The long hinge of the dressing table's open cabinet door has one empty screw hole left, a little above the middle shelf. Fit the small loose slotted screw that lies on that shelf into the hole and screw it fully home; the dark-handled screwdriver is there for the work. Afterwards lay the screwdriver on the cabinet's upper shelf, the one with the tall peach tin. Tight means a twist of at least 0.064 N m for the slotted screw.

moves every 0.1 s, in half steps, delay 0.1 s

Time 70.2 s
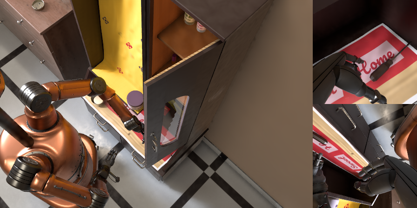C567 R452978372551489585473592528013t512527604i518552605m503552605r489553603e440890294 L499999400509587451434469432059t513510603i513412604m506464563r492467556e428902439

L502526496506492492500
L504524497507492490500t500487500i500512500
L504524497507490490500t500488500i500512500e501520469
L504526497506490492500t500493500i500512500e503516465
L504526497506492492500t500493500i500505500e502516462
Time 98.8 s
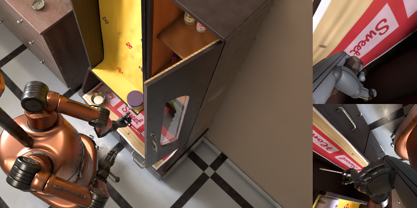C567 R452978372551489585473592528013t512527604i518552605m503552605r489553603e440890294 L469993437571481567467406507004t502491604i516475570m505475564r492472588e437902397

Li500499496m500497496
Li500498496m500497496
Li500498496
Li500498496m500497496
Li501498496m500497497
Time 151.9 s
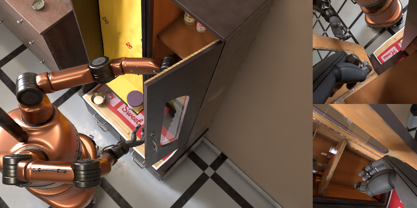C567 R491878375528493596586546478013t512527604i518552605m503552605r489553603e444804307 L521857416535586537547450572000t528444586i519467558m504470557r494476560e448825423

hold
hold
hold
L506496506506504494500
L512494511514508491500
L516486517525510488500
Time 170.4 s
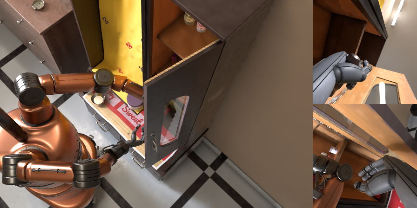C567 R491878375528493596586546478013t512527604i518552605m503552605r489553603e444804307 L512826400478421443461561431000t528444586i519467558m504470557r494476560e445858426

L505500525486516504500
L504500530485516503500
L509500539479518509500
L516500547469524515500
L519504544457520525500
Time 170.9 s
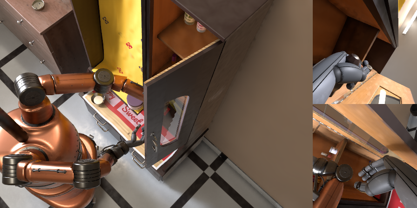C567 R491878375528493596586546478013t512527604i518552605m503552605r489553603e444804307 L514826408476412459447547430000t528444586i519467558m504470557r494476560e444860427

L520506535448512533500e479528530
L519506528439506542500
L518506526434502551500
L520508522435500558500
L520508522437500559500
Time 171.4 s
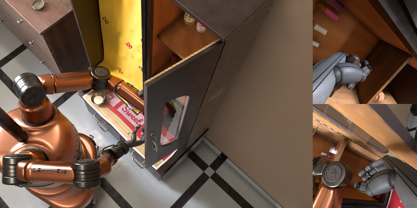C567 R491878375528493596586546478013t512527604i518552605m503552605r489553603e444804307 L520827419511401512435484426000t528444586i519467558m504470557r494476560e439866434

L519508519438500560500e506492497
L518514517437500562500e516480488
L515518515437500562500
L513524514436500561500
L511526513436500561500
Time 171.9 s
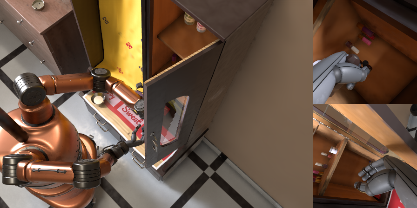C567 R491878375528493596586546478013t512527604i518552605m503552605r489553603e444804307 L527832426557443559465418455000t528444586i519467558m504470557r494476560e441865432

L509528509436500561500
L504530505436500561500
L502532501437502562500e525428470
L497532496437502562500e518408487
L493528496438500560500e514392491
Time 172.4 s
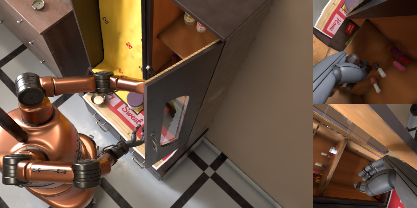C567 R491878375528493596586546478013t512527604i518552605m503552605r489553603e444804307 L529845428567529568525404516000t528444586i519467558m504470557r494476560e449847422

Re500500500 L488526489443496547500e508406489
L483526482451490533500e504436488
L481528476455486524500e501458494
L477528474458484518500e501478503
L477524472459484517500e501486507
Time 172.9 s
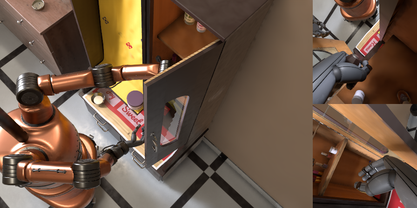C567 R491878375528493596586546478013t512527604i518552605m503552605r489553603e444804307 L525853423548571551547430554000t528444586i519467558m504470557r494476560e450832420

L478522470461484518500e498490504
L485510476473488513500e497488501
L495504488e497490501
L499500497497500501500
L501498498
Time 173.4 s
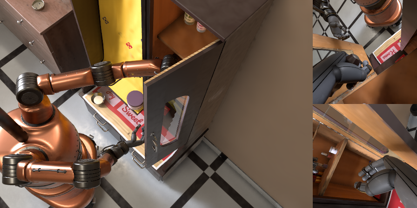C567 R491878375528493596586546478013t512527604i518552605m503552605r489553603e444804307 L521857417535586537547450572000t528444586i519467558m504470557r494476560e449829421

L504498497
hold
L501498498
hold
hold
hold
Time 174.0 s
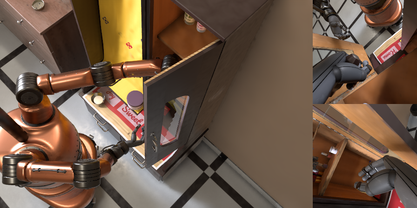C567 R491878375528493596586546478013t512527604i518552605m503552605r489553603e444804307 L522857417535586537547450572000t528444586i519467558m504470557r494476560e449827419

L497498496
hold
L497498496
L496496498500498500500e501496507
L496496498e500494509
Le499496506
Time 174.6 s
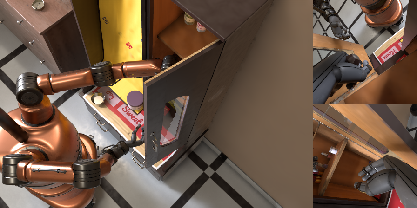C567 R491878375528493596586546478013t512527604i518552605m503552605r489553603e444804307 L521857416535586537547450573000t528444586i519467558m504470557r494476560e449827421

hold
hold
L501500498
hold
hold
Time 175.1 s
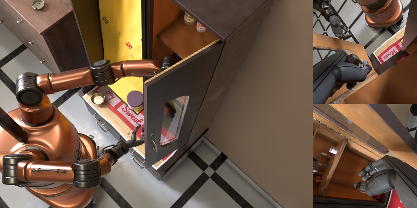C567 R491878375528493596586546478013t512527604i518552605m503552605r489553603e444804307 L521857416535586537547450573000t528444586i519467558m504470557r494476560e449827421

L506496506505504496500
L512494511514508491500
L516486517525512488500
L517478523533514486500
L519472524537514486500
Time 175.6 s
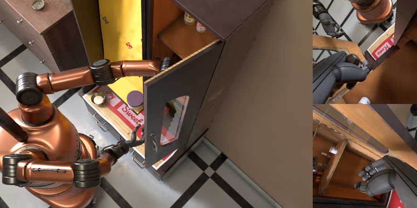C567 R491878375528493596586546478013t512527604i518552605m503552605r489553603e444804307 L524855419543578545547438563000t528444586i519467558m504470557r494476560e449827421

L520470522538514484500
L520468518542512477500
L519470515547510468500
L515470510552506458500
L509470505556502451500
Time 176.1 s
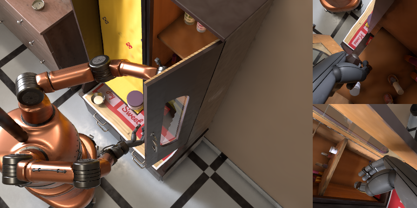C567 R491878375528493596586546478013t512527604i518552605m503552605r489553603e444804307 L530847426562546564536411529000t528444586i519467558m504470557r494476560e448828426

L503468499557500444500
L502468496558498443500
L499470493558498443500
L497470489557500444500
L493470487557500444500
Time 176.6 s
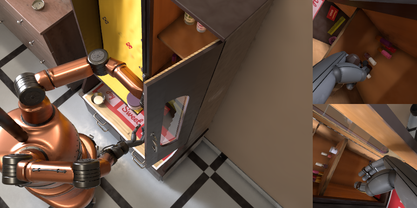C567 R491878375528493596586546478013t512527604i518552605m503552605r489553603e444804307 L530836426566469568483405473000t528444586i519467558m504470557r494476561e444833437

L492472485554500445500
L493482487533500463500
hold
L501496494502500496500
hold
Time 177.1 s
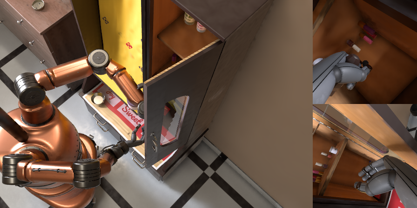C567 R491878375528493596586546478013t512527604i518552605m503552605r489553603e444804307 L528832424555438556461422451000t528444586i519467558m504470557r494476561e444833437

Le501512498
Re500500500 Le502536496
Le499562497
L501500494e501570489
Le500570484
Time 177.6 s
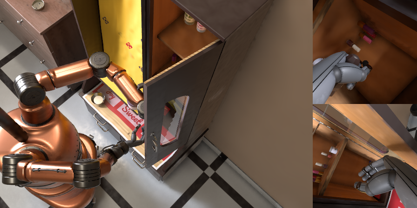C567 R491878375528493596586546478013t512527604i518552605m503552605r489553603e444804307 L528831424555438556461422451000t528444586i519467558m504470557r494476561e444840438

Le498572478
L501500494e495576472
Le494574465
L501500494e494568460
Le493560458
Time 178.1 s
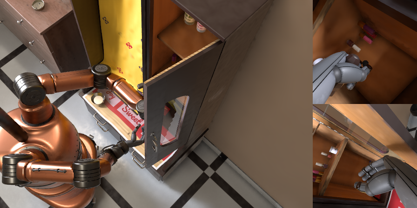C567 R491878375528493596586546478013t512527604i518552605m503552605r489553603e444804307 L528831424554438556461422451000t528444586i519467558m504470557r494476561e442862431

L501500494
hold
hold
L499496493511500488500
L495490488525500475500e499494515
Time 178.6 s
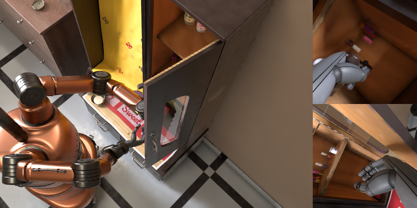C567 R491878375528493596586546478013t512527604i518552605m503552605r489553603e444804307 L528831424554437556460423451000t528444586i519467558m504470557r494476561e441867428

L491488484540500460500e496494520
L488486480551500448500
L483488477555500443500
L482490474558500443500
L482490474562502445500
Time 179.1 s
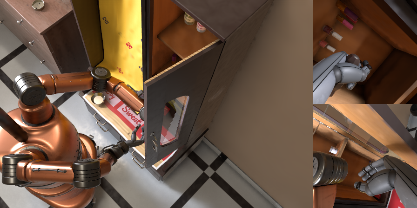C567 R491878375528493596586546478013t512527604i518552605m503552605r489553603e444804307 L523827419521405523438470428000t528444586i519467558m504470557r494476561e440866433

L481490472562502447500
L482490470560500453500
L481490467557498458500
L479492464549492467500e514490465
L477494458540482476500
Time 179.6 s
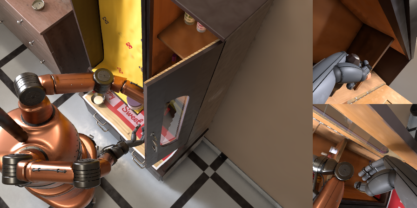C567 R491878375528493596586546478013t512527604i518552605m503552605r489553603e444804307 L517825411480407470440536428000t528444586i519467558m504470557r494476560e444860427

L477498447535472480500
L475496441534470484500
L484498457523480492500
L494500481509492496500
hold
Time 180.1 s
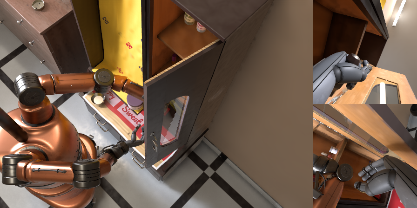C567 R491878375528493596586546478013t512527604i518552605m503552605r489553603e444804307 L512825399479421442461561431000t528444586i519467558m504470557r494476560e445858427

hold
L503500511496508500500
L506500523490516501500
L504500527486518504500
L503500529484516505500
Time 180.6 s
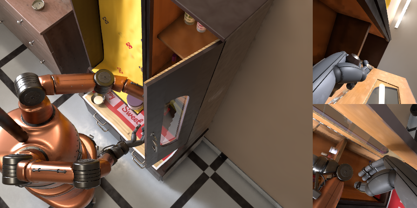C567 R491878375528493596586546478013t512527604i518552605m503552605r489553603e444804307 L513826402476418448456557431000t528444586i519467558m504470557r494476560e445859426

L510500540476520510500
L517502548468522517500m501497497r500500498
L520504543456518526500m501496497r500500497
L520506534445512534500r500499496
L520506527438504544500e477532526
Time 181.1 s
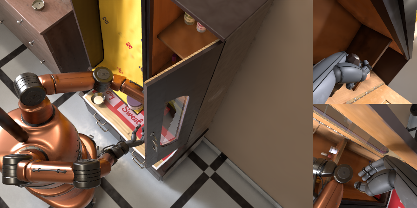C567 R491878375528493596586546478013t512527604i518552605m503552605r489553603e444804307 L517826414485404479437526427000t528444586i519467558m505470557r494476559e443861430

L519506524435500554500
L519508524435500558500m499497496r501500498
L518508521437500559500
L517510518437500559500e506492492
L518514517437500562500e516476488
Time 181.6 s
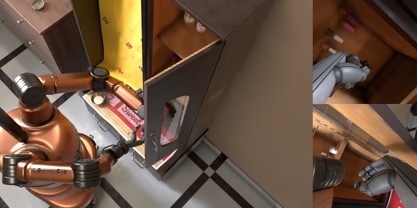C567 R491878375528493596586546478013t512527604i518552605m503552605r489553603e444804307 L524829423538417541446444437000t528444586i519467558m504470557r495475556e439867433

L517518516437500562500
L513524514436500561500
L510528510436500561500
L507530508436502561500
L503530506436502561500
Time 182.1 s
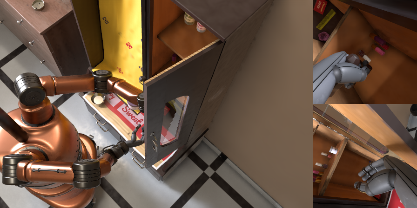C567 R491878375528493596586546478013t512527604i518552605m503552605r489553603e444804307 L529838428569484571493402484000t528444586i519467558m504470557r495475556e445859425

L501532503437500562500e524424472
L497530496438500560500e518404487
L494526494440500556500e514392491
Re500500500 L488526489446496546500e507410488
L481526481453490532500e505440487
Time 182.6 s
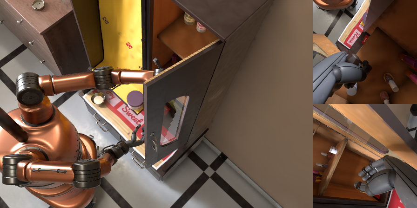C567 R491878375528493596586546478013t512527604i518552605m503552605r489553603e444804307 L528847427560551562539414532000t528444586i519467558m504470557r495475556e449840421

L479528475456486522500e502464496
L478528473457484517500e500480504
L478524473459484517500e499488502
L478520470461484518500e498488504
L485510476473490513500e496486503
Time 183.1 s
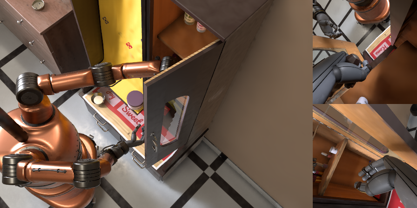C567 R491878375528493596586546478013t512527604i518552605m503552605r489553603e444804307 L522856418538584540547446569000t528444586i519467558m504470557r495475556e449829420

L495502493e500488500
L499500497e501496498
L502500496500498500500e499494497
L504500497
hold
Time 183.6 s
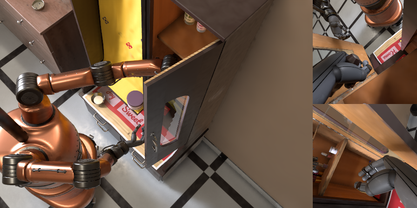C567 R491878375528493596586546478013t512527604i518552605m503552605r489553603e444804307 L521857417534586537547450573000t528444586i519467558m504470557r495475556e449827420

L501498498
hold
hold
L498498499
L497496496
hold
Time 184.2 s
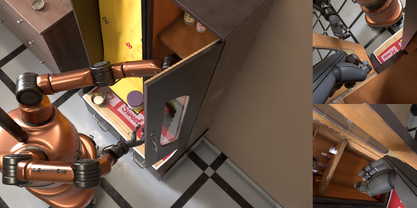C567 R491878375528493596586546478013t512527604i518552605m503552605r489553603e444804307 L522857416535586537547450573000t528444586i519467558m504470557r495475556e449827419

L497498496
L497498496
L497498496
hold
L496498498
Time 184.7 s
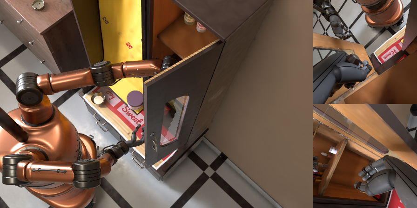C567 R491878375528493596586546478013t512527604i518552605m503552605r489553603e444804307 L521857415535586537547450573000t528444586i519467558m504470557r495475556e449827420

L498498499
L502500501
hold
hold
hold
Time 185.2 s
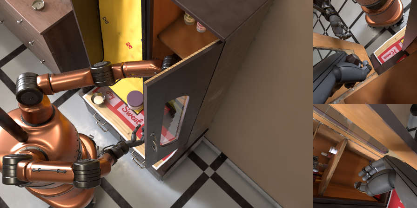C567 R491878375528493596586546478013t512527604i518552605m503552605r489553603e444804307 L521857416535586537547450573000t528444586i519467558m504470557r495475556e449827419

hold
L504496505507504495500
L510494510515508490500
L516486517525512488500
L518478521532514488500
L520472522536514488500e496482498
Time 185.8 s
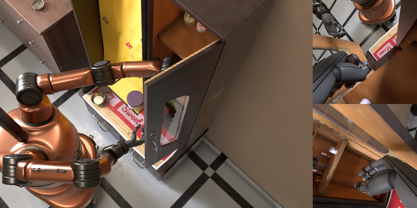C567 R491878375528493596586546478013t512527604i518552605m503552605r489553603e444804307 L524856418541580543547440565000t528444586i519467558m504470557r495475556e449828420

L520470522538514484500
L522468519542512477500
L519470515546510470500
L513470509552506458500
L510470503555502448500
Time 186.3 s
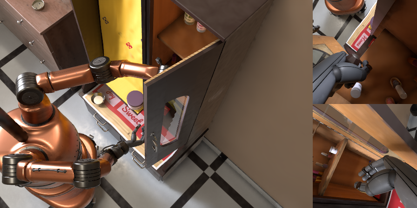C567 R491878375528493596586546478013t512527604i518552605m503552605r489553603e444804307 L529847425560551562539414533000t528444586i519467558m505469558r495475556e448828425

L504470500557500444500r500500498
L502468496557500444500m500498495
L498468492557498444500m500498494
L497468489558500443500e495516513
L493470487558500443500m500498494
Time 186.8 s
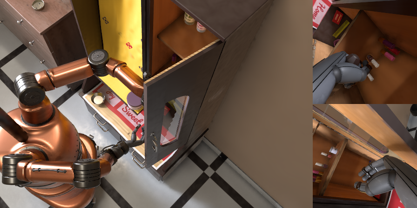C567 R491878375528493596586546478013t512527604i518552605m503552605r489553603e444804307 L530838426569483571493402484000t528444586i519467558m505470557r495474556e445833436

L492474485552500446500
L493484487533500463500
L498492492
hold
hold
